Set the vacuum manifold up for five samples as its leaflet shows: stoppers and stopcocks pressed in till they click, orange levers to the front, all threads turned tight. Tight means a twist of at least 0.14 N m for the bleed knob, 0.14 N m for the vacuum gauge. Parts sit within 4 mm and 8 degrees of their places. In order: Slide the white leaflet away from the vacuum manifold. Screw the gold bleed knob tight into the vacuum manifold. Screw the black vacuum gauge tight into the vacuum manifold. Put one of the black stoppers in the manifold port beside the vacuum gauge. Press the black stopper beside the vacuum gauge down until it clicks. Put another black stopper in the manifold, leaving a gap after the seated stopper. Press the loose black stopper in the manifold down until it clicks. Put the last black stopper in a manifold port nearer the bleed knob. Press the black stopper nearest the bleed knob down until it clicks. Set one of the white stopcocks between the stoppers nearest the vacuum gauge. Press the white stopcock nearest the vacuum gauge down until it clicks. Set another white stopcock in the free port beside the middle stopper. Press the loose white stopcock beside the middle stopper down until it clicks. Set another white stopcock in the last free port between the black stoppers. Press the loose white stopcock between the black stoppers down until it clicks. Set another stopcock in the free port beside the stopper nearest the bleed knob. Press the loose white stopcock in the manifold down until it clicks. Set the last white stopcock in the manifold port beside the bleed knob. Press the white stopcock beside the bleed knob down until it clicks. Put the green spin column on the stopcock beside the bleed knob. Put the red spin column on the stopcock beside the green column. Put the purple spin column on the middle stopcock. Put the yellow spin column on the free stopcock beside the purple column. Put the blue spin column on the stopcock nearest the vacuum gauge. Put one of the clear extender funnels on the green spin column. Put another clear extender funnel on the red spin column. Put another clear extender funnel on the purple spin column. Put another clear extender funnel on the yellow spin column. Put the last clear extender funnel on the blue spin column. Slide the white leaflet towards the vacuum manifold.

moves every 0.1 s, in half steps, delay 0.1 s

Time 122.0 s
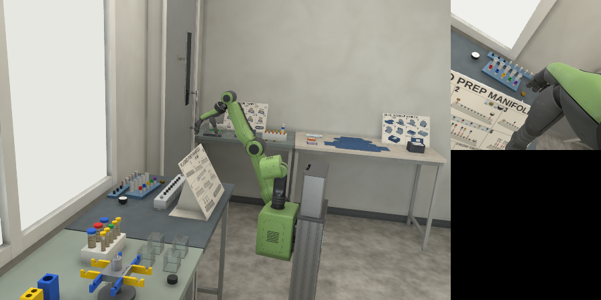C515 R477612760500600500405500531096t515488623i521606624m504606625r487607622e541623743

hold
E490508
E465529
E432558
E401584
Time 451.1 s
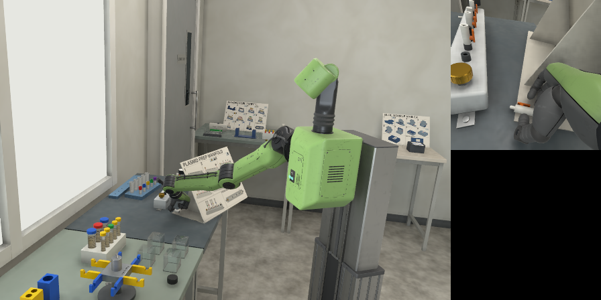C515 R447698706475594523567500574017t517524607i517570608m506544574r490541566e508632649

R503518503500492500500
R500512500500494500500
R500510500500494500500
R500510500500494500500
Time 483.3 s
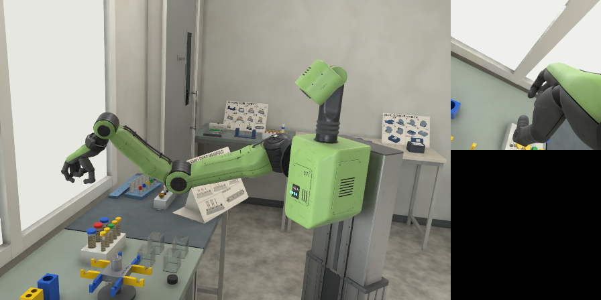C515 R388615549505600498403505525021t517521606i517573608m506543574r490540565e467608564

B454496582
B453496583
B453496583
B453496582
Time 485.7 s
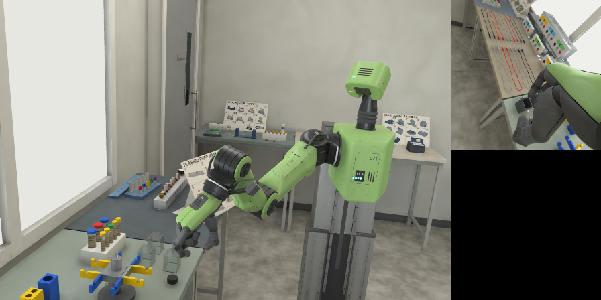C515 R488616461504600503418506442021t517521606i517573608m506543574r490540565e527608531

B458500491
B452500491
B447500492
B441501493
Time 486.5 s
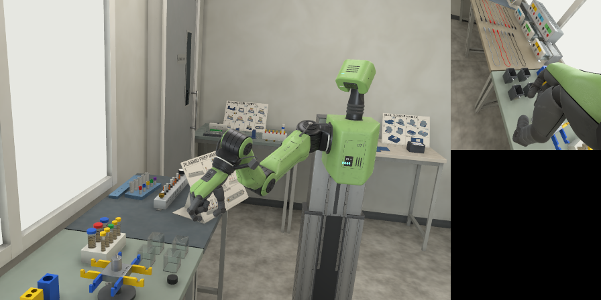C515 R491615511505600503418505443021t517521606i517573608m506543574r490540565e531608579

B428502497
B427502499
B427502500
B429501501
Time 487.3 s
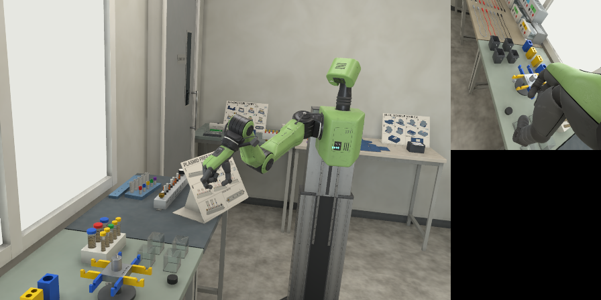C515 R496615572505600503418505444021t517521606i517573608m506543574r490540565e537608640

B445501503
B450501502
B457501502
B464501502
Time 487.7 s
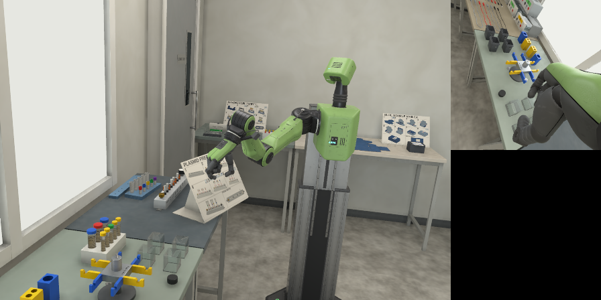C515 R498615594505600503418505444021t517521606i517573608m506543574r490540565e539608662

B470501503
B477501503
B484501502
B492501501
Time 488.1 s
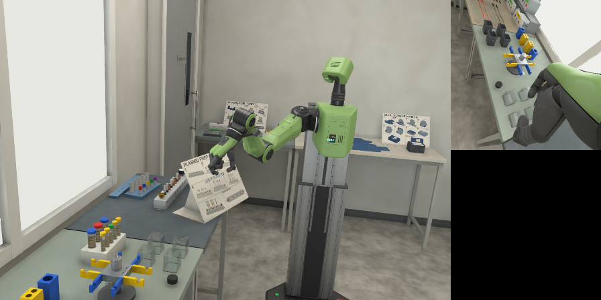C515 R500615604505600503418505443021t517521606i517573608m506543574r490540565e540608672

B496501502
B493501506
B485500512
B476500521
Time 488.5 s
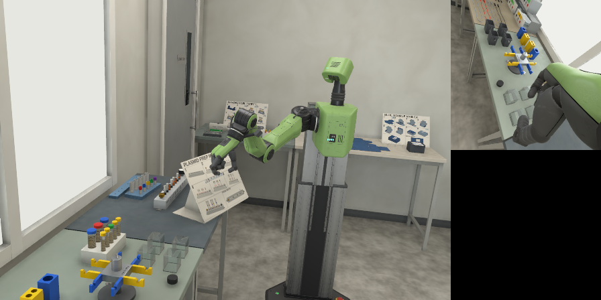C515 R502616603505600503419506442021t517521606i517573608m506543574r490540565e542608674

R505494509 B468500530
B461499538
B455498546
R502500499 B449498550
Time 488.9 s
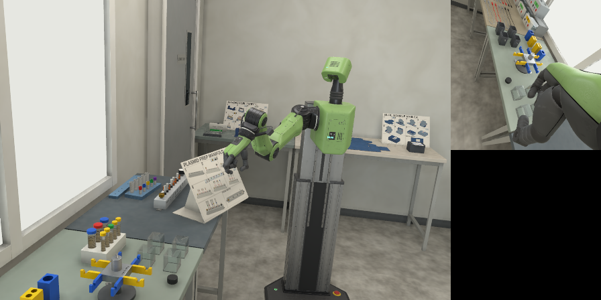C515 R518615608504600503424506435021t517521606i517573608m506543574r490540565e550608681

B444497553
R500496504 B439496558
B435496562
B432495562
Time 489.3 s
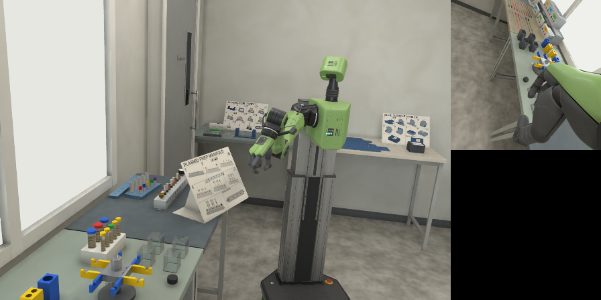C515 R543615617504600504436505423021t517521606i517573608m506543574r490540565e563608694

B429495564
R500500500 B428495564
R498500501 B427495563
B427495563
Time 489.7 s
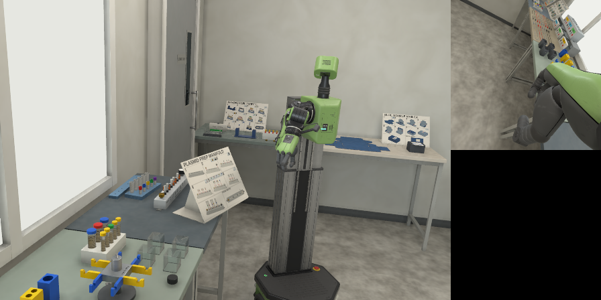C515 R570615633503600505452505413021t517521606i517573608m506543574r490540565e576608712

B429495560
B432495558
B434495555
B438496551
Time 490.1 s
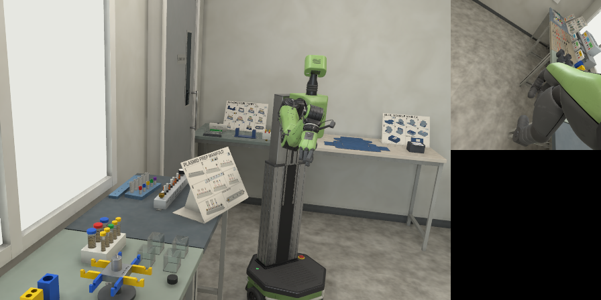C515 R593615653502600505469505405021t517521606i517573608m506543574r490540565e584608732

B443496546
B448497543
B454497538
R500502496 B460498532
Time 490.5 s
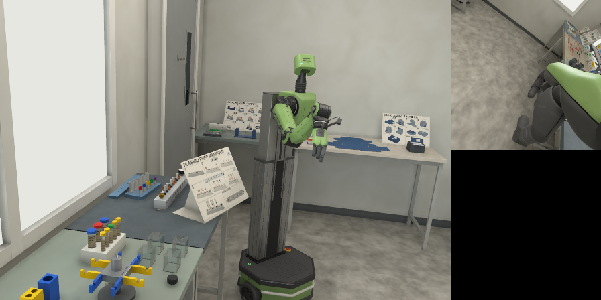C515 R607615671501600505482505402021t517521606i517573608m506543574r490540565e587608748

B467498526
B474498520
R500500498 B482499513
B491499505
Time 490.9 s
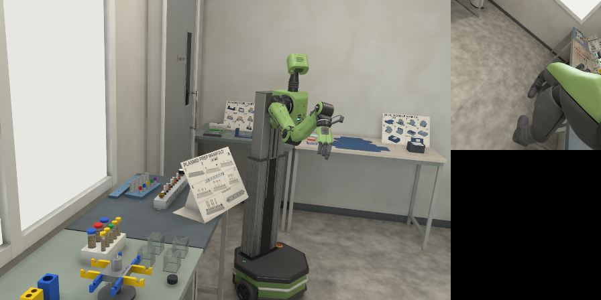C515 R612615681501600505489505401021t517521606i517573608m506543574r490540565e587608756

R501502496
hold
hold
hold
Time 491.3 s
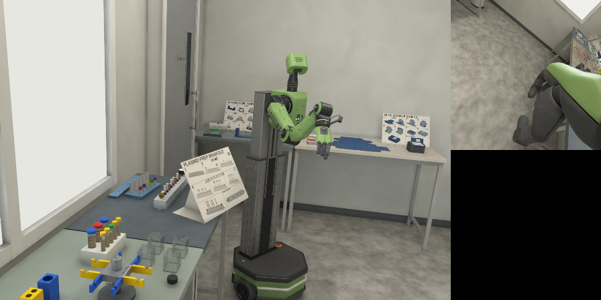C515 R612615680501600505488506401021t517521606i517573608m506543574r490540565e587608756

hold
hold
hold
hold
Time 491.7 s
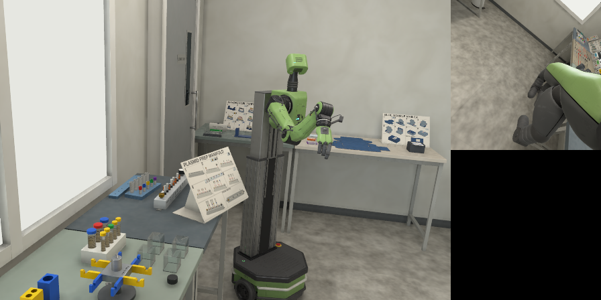C515 R612615681501600505489505401021t517521606i517573608m506543574r490540565e587608756

R500500500
hold
B498500502
B490500509
B477500519
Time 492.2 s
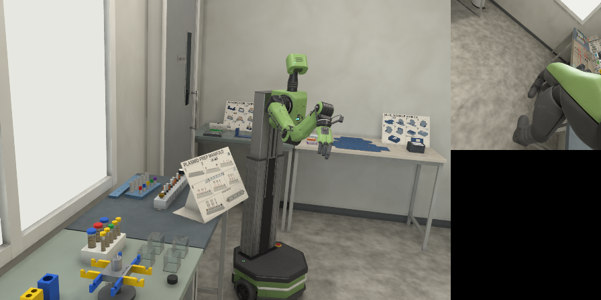C515 R613615681501600505489506401021t517521606i517573608m506543574r490540565e588608757

B464499526
R496492511 B453499531
B445499539
R499498502 B439498546
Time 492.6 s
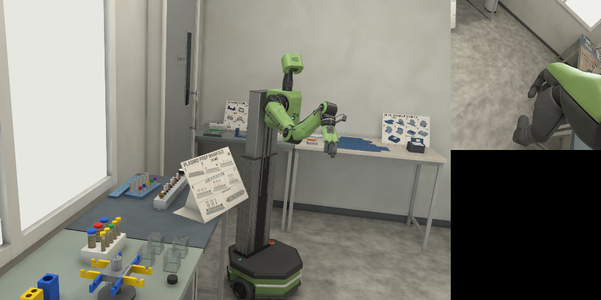C515 R622615696500600505500505400021t517521606i517573608m506543574r490540565e588608771

B437498551
B437498551
B439498550
B443498548
